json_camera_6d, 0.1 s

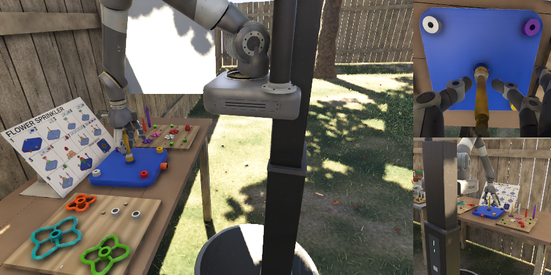R -331 37 1037, 4 89 45, 16 -45 88, 34, tips 0 -30 176, 30 99 174, 0 27 178, -30 99 174. Base. Camera 559, -5 -90 -43
{"arm": {"position": [-0.331, 0.037, 1.037], "rotation": [-0.986, -0.037, 0.164, 0.164, -0.446, 0.880], "gripper": 0.034, "thumb": [0.000, -0.030, 0.176], "index": [0.030, 0.099, 0.174], "middle": [0.000, 0.027, 0.178], "ring": [-0.030, 0.099, 0.174]}, "base": [0.000, 0.000, 0.000]}

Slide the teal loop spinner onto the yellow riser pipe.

{"arm": {"position": [-0.334, -0.009, 1.014], "rotation": [-0.986, -0.037, 0.165, 0.164, -0.446, 0.880], "gripper": 0.050, "thumb": [0.000, -0.038, 0.176], "index": [0.030, 0.116, 0.164], "middle": [0.000, 0.036, 0.178], "ring": [-0.030, 0.116, 0.164]}, "base": [0.000, 0.000, 0.000]}
